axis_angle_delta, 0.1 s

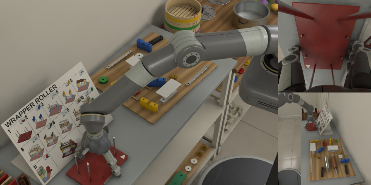R 571 498 21, 0 0 -100, 99 -14 0, 152, tips 0 -93 176, 30 90 178, 0 90 178, -30 90 178. Base. Camera -48 1265 1397, 34 -61 -71, -88 -47 -2

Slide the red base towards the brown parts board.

position: -0.1 0.0 -0.1; rotation: 0.30 0.93 0.21 0.1; thumb: 0.0 0.3 0.0; index: 0.0 -0.3 0.0; middle: 0.0 -0.3 0.0; ring: 0.0 -0.3 0.0
base: 0.0 0.0 0.0
